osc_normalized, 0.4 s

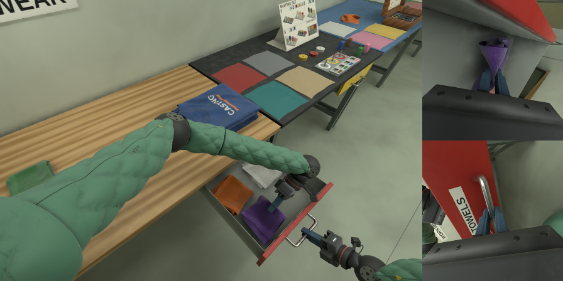R 391 -357 686, 68 57 -47, -36 -30 -88, 12. L 470 -240 720, -44 53 -72, -46 56 69, 11. Base. Head 0 48. Camera 138 -8 1493, 66 0 -75, 0 -100 -1

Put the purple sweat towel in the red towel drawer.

[0.000, 0.000, 0.000, 0.000, 0.000, 0.000, 0.99, 0.055, -0.068, -0.173, -0.008, -0.006, 0.000, 0.88, 0.000, 0.000, 0.000, 0.000, 0.000]
